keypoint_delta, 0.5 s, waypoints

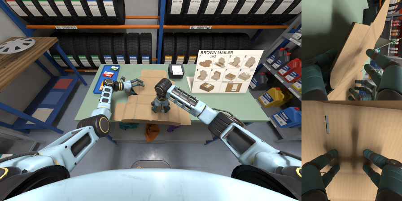R 64 593 344, 1 100 0, -100 1 -2, 49, tips 19 -35 131, 19 30 130, -19 32 130, -19 -35 131. L -78 555 513, 84 42 34, 42 -90 6, 56, tips 19 36 131, 19 -36 131, -19 -36 131, -19 36 131. Base. Head 0 55. Camera 1490, 0 82 57, 100 0 0

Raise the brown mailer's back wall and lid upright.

R501511500502501500493500501t500500501i500504501m500503501r500500500 L500501500502496500498504499t500500500i500500500m500500500r500500500 B500500500
